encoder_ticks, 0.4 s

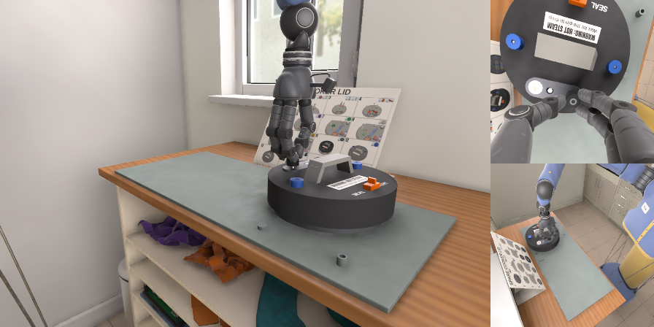R joints 112 32 -117 106 -72 14 -39, 749 -165 122, -2 -1 -100, -94 -34 2, 18, tips 0 -22 177, 15 19 178, -15 17 178. Torso joints 716. Base. Camera 362 -701 278, 43 86 -27, 89 -45 -1
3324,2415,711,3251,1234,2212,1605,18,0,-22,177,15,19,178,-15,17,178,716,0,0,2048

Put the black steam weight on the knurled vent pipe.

3317,2415,710,3250,1238,2205,1605,3,0,-17,175,15,15,177,-15,14,177,716,0,0,2048
